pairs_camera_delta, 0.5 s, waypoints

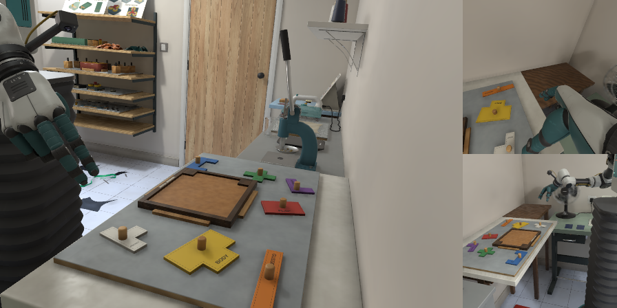R -219 5 481, 35 80 48, 45 30 -84, 96, tips 15 -12 123, 24 105 124, 6 106 125, -10 40 67, -22 39 60. Base. Camera 1204, 8 -95 -30

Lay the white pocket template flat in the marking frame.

position x=-8 y=+58 z=-10 rotation rx=+3.9 ry=+20.4 rz=+9.0 thumb thumb_x=+0 thumb_y=+0 thumb_z=+0 index index_x=-1 index_y=+0 index_z=+0 middle middle_x=+0 middle_y=+0 middle_z=+0 ring ring_x=+0 ring_y=+0 ring_z=+0 little little_x=+0 little_y=+0 little_z=+0
